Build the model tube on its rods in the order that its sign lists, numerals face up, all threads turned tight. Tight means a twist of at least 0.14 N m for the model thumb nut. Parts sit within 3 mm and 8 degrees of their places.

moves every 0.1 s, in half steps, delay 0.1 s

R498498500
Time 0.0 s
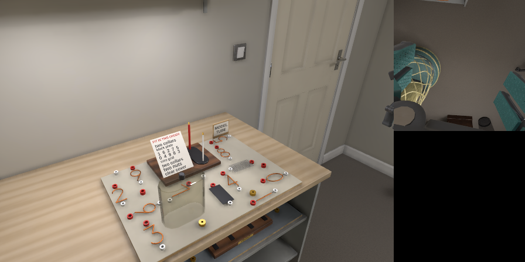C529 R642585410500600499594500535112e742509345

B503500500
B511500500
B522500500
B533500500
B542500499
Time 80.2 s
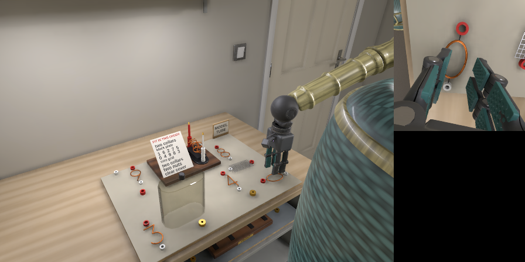C529 R569646443500600500462500593034e678540462

R504504496500498500500
hold
hold
R498512500500502498521
R496524500
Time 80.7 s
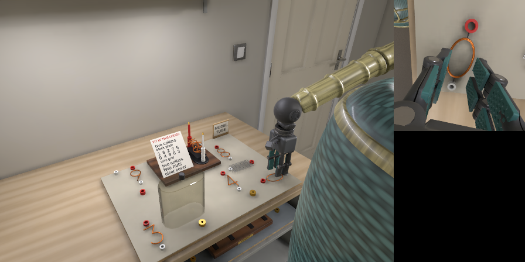C529 R570647442500600500462500593034e677540462

R498526500
R500522500
R500518498498500500500
R498514498
hold
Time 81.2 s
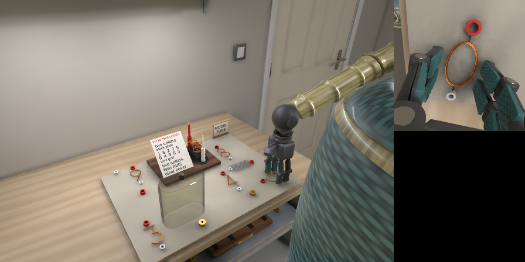C529 R569653442501600499462501593055e675543464

hold
hold
hold
R500500502500500500481
hold
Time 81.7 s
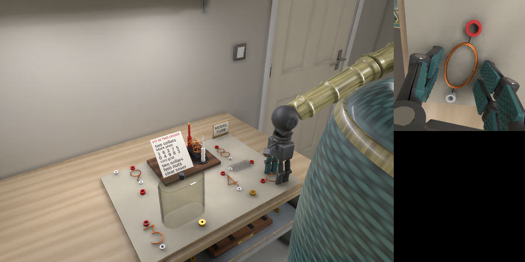C529 R569653442501600499462501593053e675543464

hold
hold
R498496500
R494484502500504500500e502498498
R486468505502508500500e498490498
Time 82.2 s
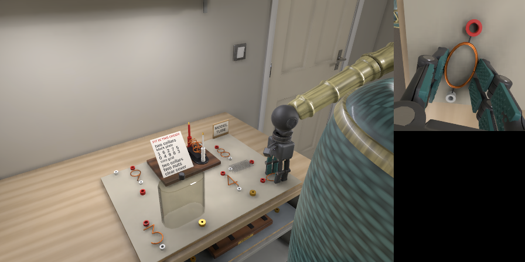C529 R569652443501600499463501593042e675543463

R463454514502520500500e478478505
R440444524500534500500
R424440531500542500500
R418438535500548500500
R413434539500550502500e431466508
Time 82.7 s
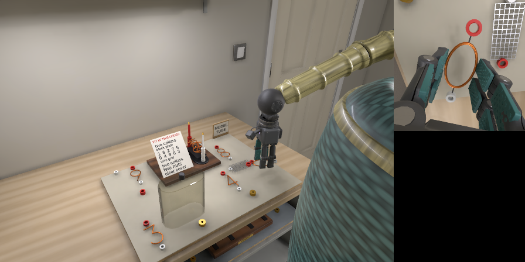C529 R553637450501600500495500600042e663533465

R413434539500550502500e434468506
R413436539500550500500e430466504
R414434537502550500500e428466502
R414436537502550500500e428466500
R414436537502550502500e426466495
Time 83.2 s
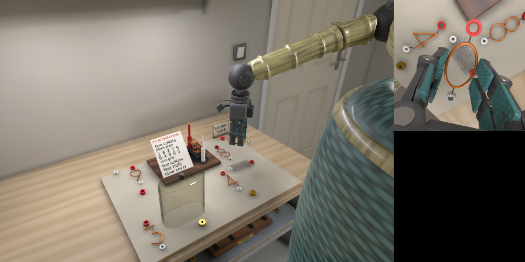C529 R529619460501600499542500591042e643524466

R411446539500550502500e422470493
R409456541500550500500e418476493
R411478539502550500500e416488497
R420500535502546500500e420498497
R442514527502534502500e440504498
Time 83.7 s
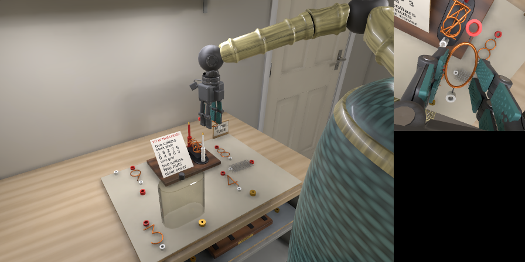C529 R505610470501600499578500562042e620519465

R463516516502522502500e464508500
R484508507502510502500
hold
R500500500500500500500
hold
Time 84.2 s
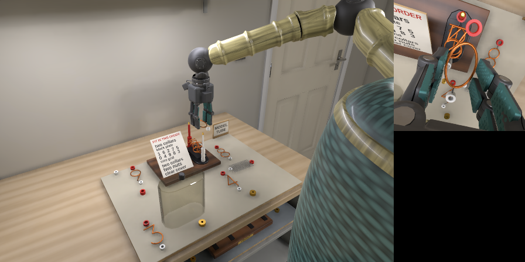C529 R500612473500600499584500554042e615520465

R498502500
R486504499
R476508499
R476512501500502500500
R484512501
